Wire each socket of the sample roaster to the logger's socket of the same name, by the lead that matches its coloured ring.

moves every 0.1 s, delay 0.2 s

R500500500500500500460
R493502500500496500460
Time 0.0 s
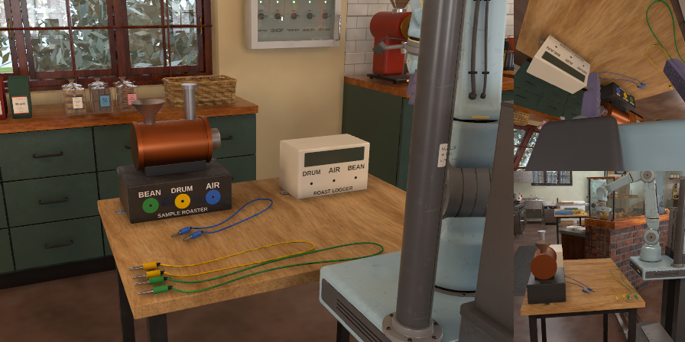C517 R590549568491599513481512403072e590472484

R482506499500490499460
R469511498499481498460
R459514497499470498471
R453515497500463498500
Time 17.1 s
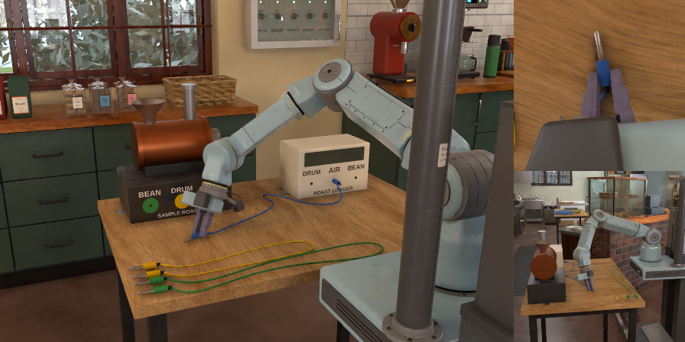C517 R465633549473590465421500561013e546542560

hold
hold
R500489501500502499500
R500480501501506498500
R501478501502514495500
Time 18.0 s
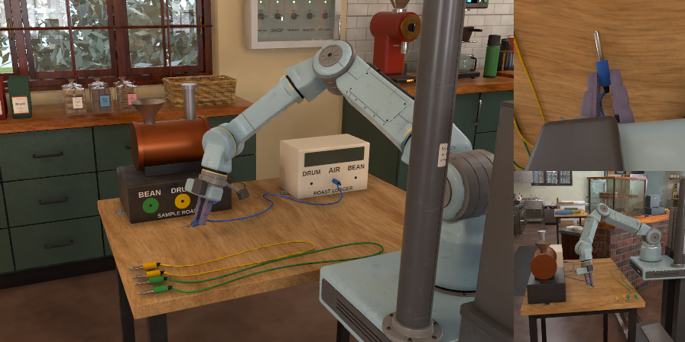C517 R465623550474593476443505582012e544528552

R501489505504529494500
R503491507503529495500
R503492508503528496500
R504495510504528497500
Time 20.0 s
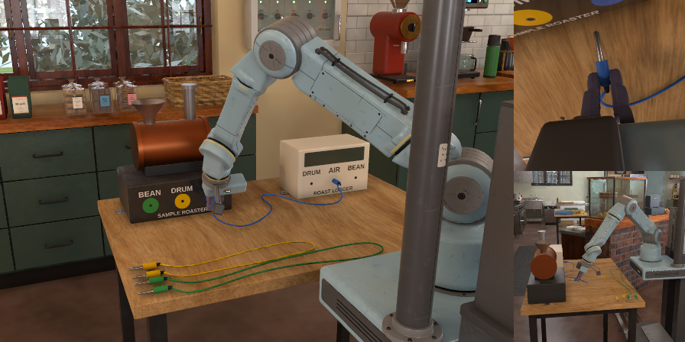C517 R470623573483589542593500538012e513517509

hold
R502499502
R505499505499500500500
R507499508
R507499510
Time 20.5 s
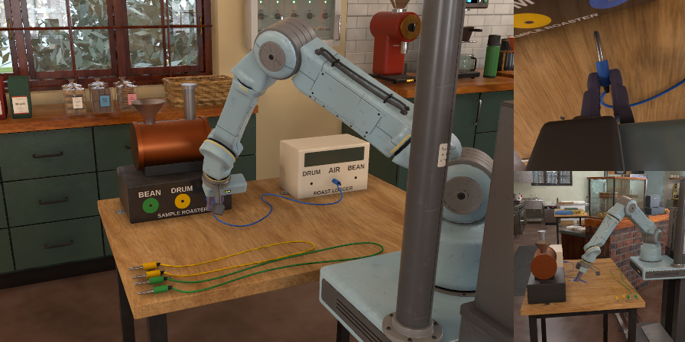C517 R471623574483589541593500538012e514517510

R505499509
R503499509
R499500509
R497500508
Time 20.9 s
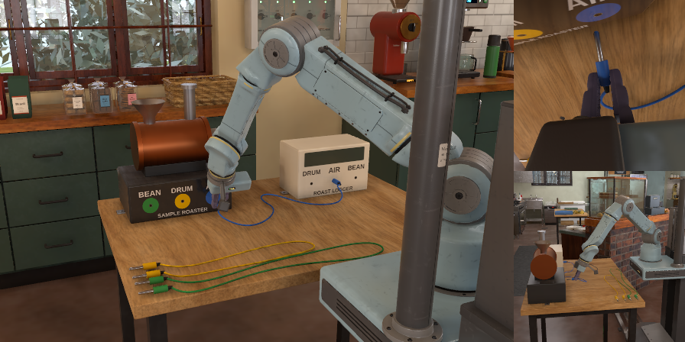C517 R473623577483590541593500538012e516517514

R497501508
R497500509
R496500510
R496500510
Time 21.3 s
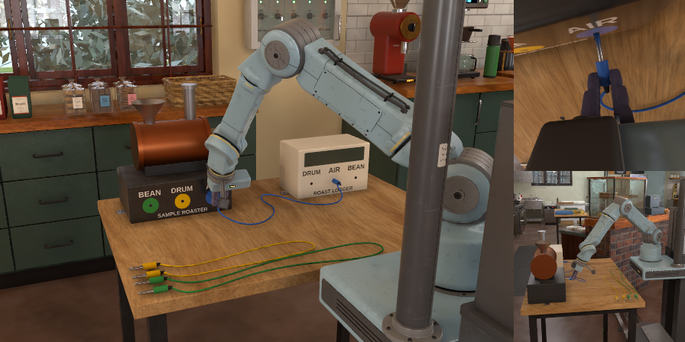C517 R472623582483590541593500538013e516518516

R496500511
R495500513
R496500512501500501500
R495500515
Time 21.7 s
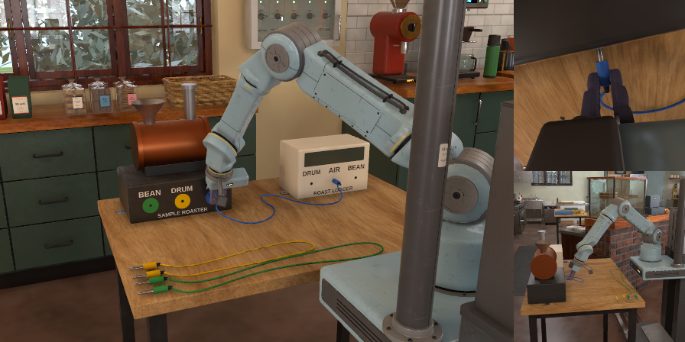C517 R470623585484590540593500537013e516520519

R495500514
R496500511
hold
hold
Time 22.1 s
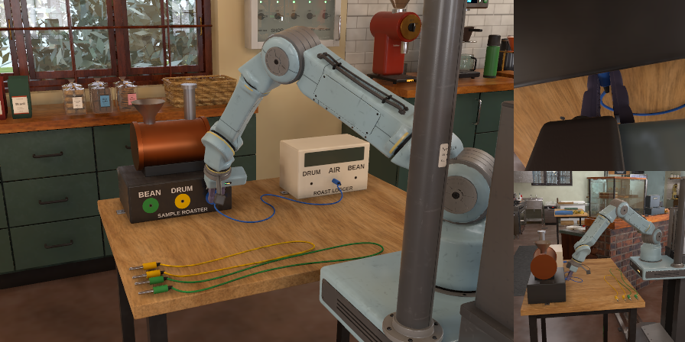C517 R470623587484590540593500537013e516522521

R498499504
R500499499
R501499498501500500500
hold
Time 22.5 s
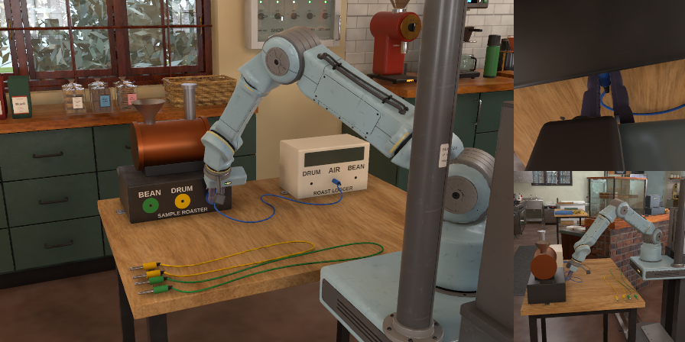C517 R470623587483590541593500537012e516521520

hold
R500500500500500500500
hold
hold
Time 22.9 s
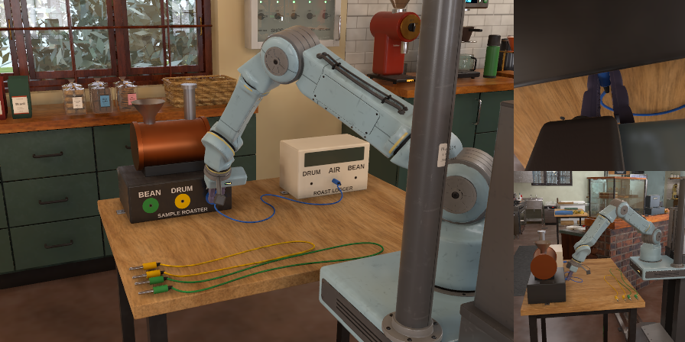C517 R470623587483590541593500537012e516521520

hold
R500500499500500500510
hold
hold
hold
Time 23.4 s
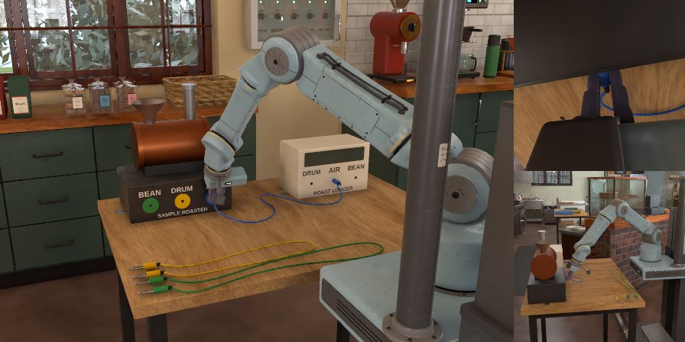C517 R470623587483590541593500537021e516521520

hold
hold
R499490491
R498481480500498500500
R493477466499491498500
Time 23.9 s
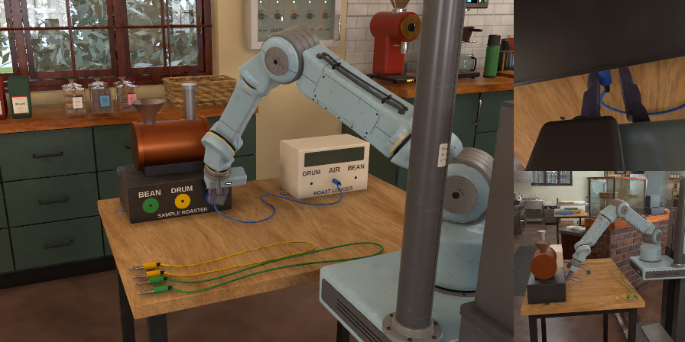C517 R469622585483590541593500537023e516520519

R489480457497483495500
R487485454495476495500
R487490456495471495500
R487495458495470496500
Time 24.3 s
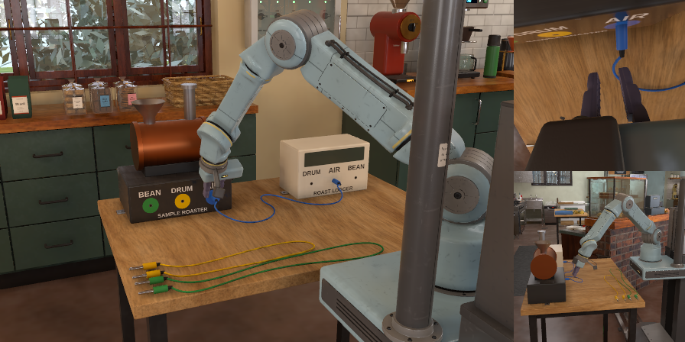C517 R465613568479592533582498557023e521510513

R486497458496470497500
R486498458496469499500
R486499458497469500500
R487500459497470501500
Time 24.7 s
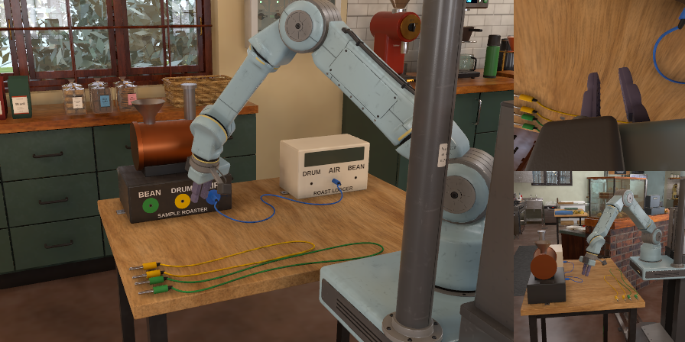C517 R460611552474595519553498585023e527506517

R486501458498470503500
R487504460498470504500
R487506460499470505500
R487508460499470507500
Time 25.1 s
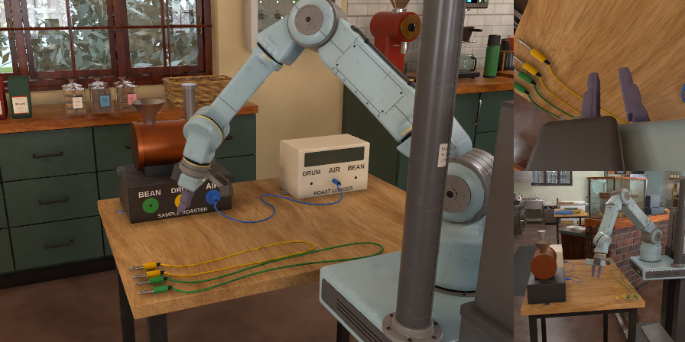C517 R454612534466594502510502599023e529508522

R487511461500472507500
R488515465500479506500
R489518468500486505500
R493516477500493503500
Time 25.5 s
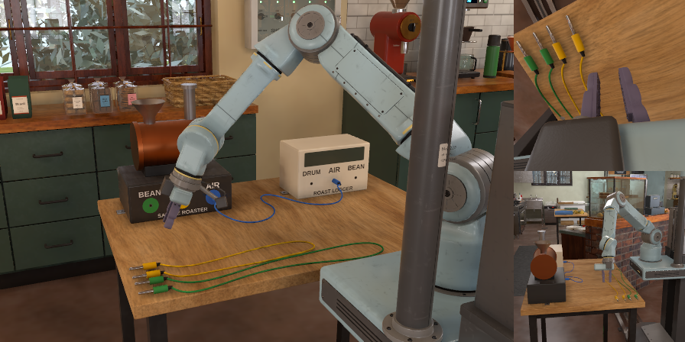C517 R448617516461591485465501594023e527515528

R496512487
R498507495
hold
R500500500
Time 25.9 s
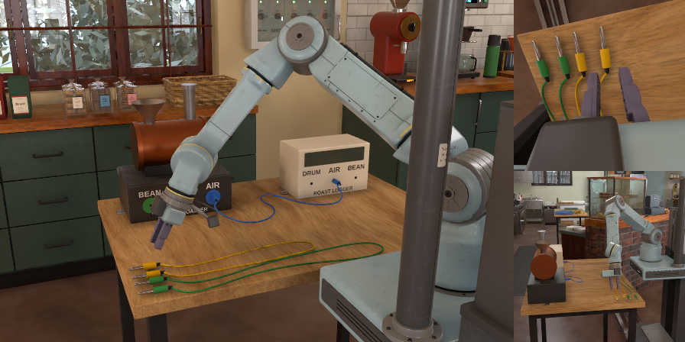C517 R446622509459590482459500591023e523518526

hold
R500501500
R497507499
R493514498500501500500
R494520498500502500500
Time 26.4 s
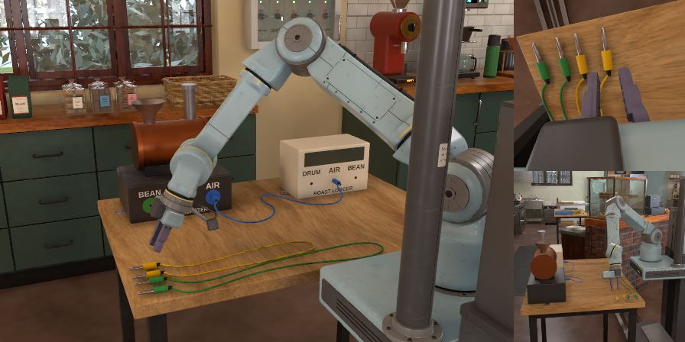C517 R445622509459590482459500591023e522519526

R497520499500502500500
R500515500
R500510500
R500505500
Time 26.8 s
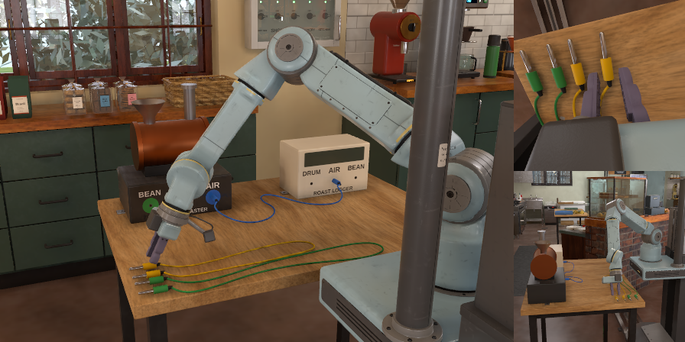C517 R443631508459590483462500592023e517524525

R500502500
hold
hold
R500500500500500500477
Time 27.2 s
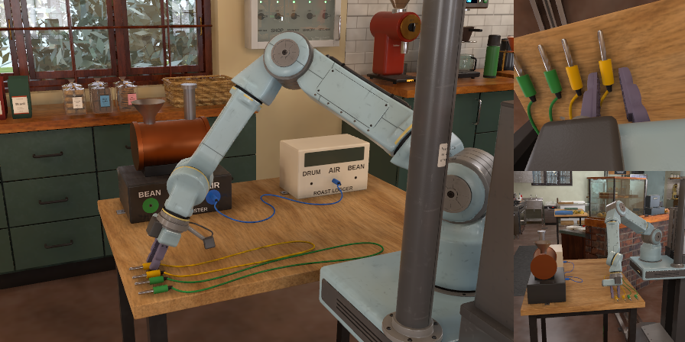C517 R443632508459590483462500592023e517525525

hold
hold
hold
hold
hold
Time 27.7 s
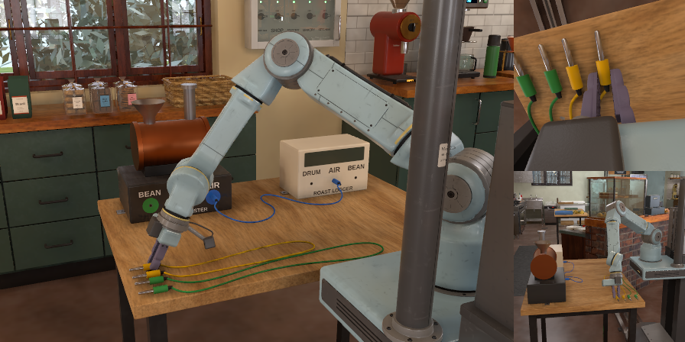C517 R443632508459590483462500592013e517525525

hold
hold
R502490502
R506479505500501500500
R517471515500504499500
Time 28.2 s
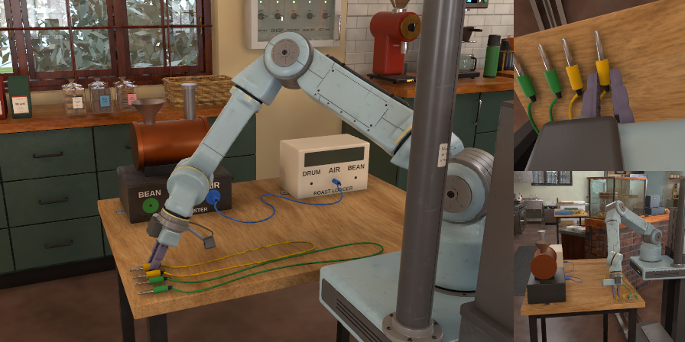C517 R444632508459590483462500592012e518524525

R528470525499508497500
R537475534499514496500
R542482538499519494500
R543489539500521494500
